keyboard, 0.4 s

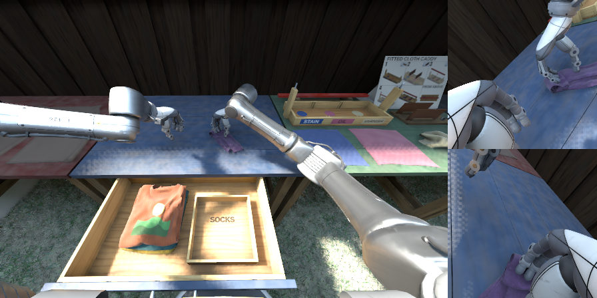R -14 464 573, -1 100 -7, -72 4 69, 40, tips 14 23 134, 25 79 135, 7 79 136, -12 79 131. L -199 394 486, 4 99 10, -36 10 -93, 35, tips 14 -25 135, 25 -76 136, 6 -76 135, -12 -77 132. Base. Head 0 45. Camera 1302, 0 71 70, 100 0 0

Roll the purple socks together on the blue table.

R> d7 s12 k1 e5 l1
